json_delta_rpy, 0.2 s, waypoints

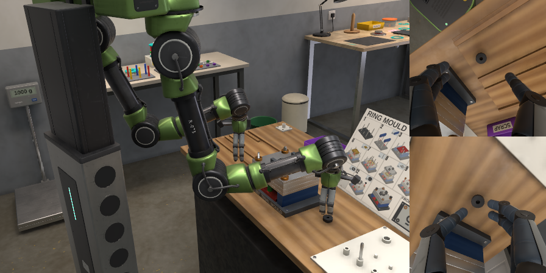R 451 -460 878, 0 0 -100, -91 -42 0, 36, tips 0 -27 145, 12 26 147, -12 26 146. L 486 -39 919, -1 0 -100, 77 64 -1, 101, tips 0 60 146, 12 -58 147, -12 -59 147. Base. Camera -516 -1028 1611, 59 70 -41, 75 -66 -5

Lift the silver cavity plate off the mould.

{"right": {"position": {"x": 0.0, "y": 0.0, "z": 30.0}, "rotation": {"roll": 0.1, "pitch": 0.1, "yaw": 0.0}, "thumb": {"thumb_x": 0.0, "thumb_y": -0.1, "thumb_z": 0.0}, "index": {"index_x": 0.0, "index_y": 0.3, "index_z": 0.0}, "middle": {"middle_x": 0.0, "middle_y": 0.2, "middle_z": -0.1}}, "left": {"position": {"x": 1.9, "y": -28.2, "z": 40.0}, "rotation": {"roll": 0.0, "pitch": 0.8, "yaw": -7.5}, "grip": 0.89, "thumb": {"thumb_x": 0.0, "thumb_y": 5.1, "thumb_z": -0.3}, "index": {"index_x": 0.0, "index_y": -5.6, "index_z": -0.4}, "middle": {"middle_x": 0.0, "middle_y": -5.1, "middle_z": -0.4}}, "base": {"forward": -0.3, "left": 0.5, "turn_left": 0.0}}
